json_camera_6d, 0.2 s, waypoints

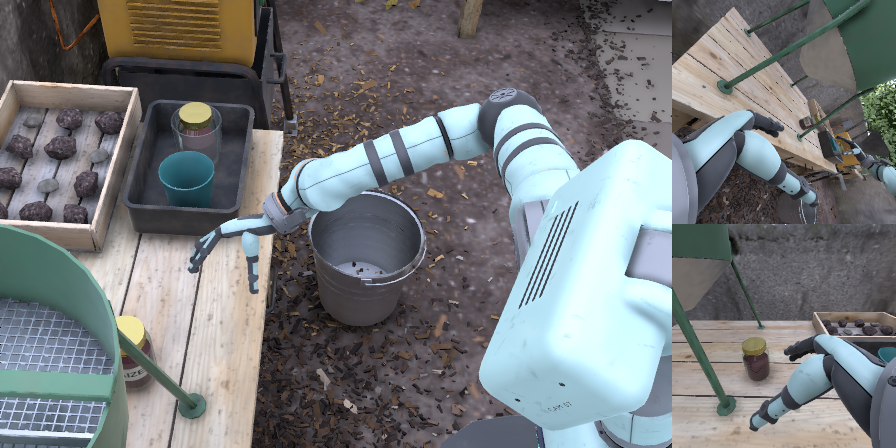R -169 80 1147, -29 95 9, -93 -30 18, 81, tips 13 -10 103, 18 89 104, 3 90 105. L -27 470 834, 8 -82 57, 92 -16 -36, 81, tips 13 10 103, 18 -89 104, 3 -89 105. Camera 1093, 6 -65 -76
{"right": {"position": [-0.169, 0.080, 1.147], "rotation": [-0.201, 0.033, -0.979, -0.935, -0.305, 0.182], "gripper": 0.081, "thumb": [0.013, -0.010, 0.103], "index": [0.018, 0.089, 0.104], "middle": [0.003, 0.090, 0.105]}, "left": {"position": [-0.027, 0.470, 0.834], "rotation": [-0.384, -0.554, -0.739, 0.920, -0.159, -0.358], "gripper": 0.081, "thumb": [0.013, 0.010, 0.103], "index": [0.018, -0.089, 0.104], "middle": [0.003, -0.089, 0.105]}}

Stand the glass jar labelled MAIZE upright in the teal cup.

{"right": {"position": [-0.218, 0.078, 1.145], "rotation": [-0.201, 0.042, -0.979, -0.937, -0.301, 0.179], "gripper": 0.081, "thumb": [0.013, -0.010, 0.103], "index": [0.018, 0.089, 0.104], "middle": [0.003, 0.090, 0.105]}, "left": {"position": [-0.028, 0.471, 0.834], "rotation": [-0.381, -0.552, -0.742, 0.921, -0.155, -0.358], "gripper": 0.081, "thumb": [0.013, 0.010, 0.103], "index": [0.018, -0.089, 0.104], "middle": [0.003, -0.089, 0.105]}}
